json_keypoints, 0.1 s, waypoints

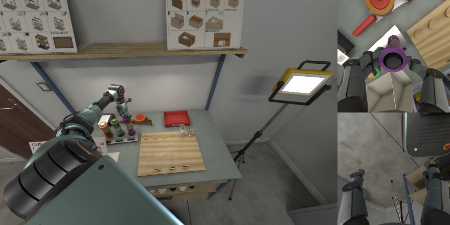R 74 -277 625, 14 -4 -99, 5 100 -4, 126, tips 0 -75 146, 12 74 147, -12 74 147. L 422 653 1072, 0 0 -100, 0 -100 0, 50, tips 0 34 145, 12 -34 146, -12 -34 146. Base. Head 35 43. Camera 120 51 1682, 59 42 -69, 57 -82 0
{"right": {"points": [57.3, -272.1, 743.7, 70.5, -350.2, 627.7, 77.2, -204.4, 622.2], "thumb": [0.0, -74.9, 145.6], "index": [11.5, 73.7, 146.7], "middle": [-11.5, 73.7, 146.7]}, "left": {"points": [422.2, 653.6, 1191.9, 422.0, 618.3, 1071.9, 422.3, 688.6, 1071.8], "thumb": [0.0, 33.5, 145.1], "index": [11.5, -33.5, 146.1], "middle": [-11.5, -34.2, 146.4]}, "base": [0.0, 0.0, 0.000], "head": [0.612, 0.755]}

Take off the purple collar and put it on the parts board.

{"right": {"points": [57.4, -271.5, 743.5, 70.1, -350.4, 628.0, 76.9, -204.6, 621.6], "index": [11.5, 73.6, 146.8]}, "left": {"points": [421.6, 653.2, 1198.9, 421.6, 625.1, 1079.0, 421.5, 680.6, 1078.9], "thumb": [0.0, 6.3, 136.9], "index": [11.5, -12.2, 141.1], "middle": [-11.5, -11.8, 141.3]}, "base": [-0.2, 0.2, 0.000], "head": [0.610, 0.755]}
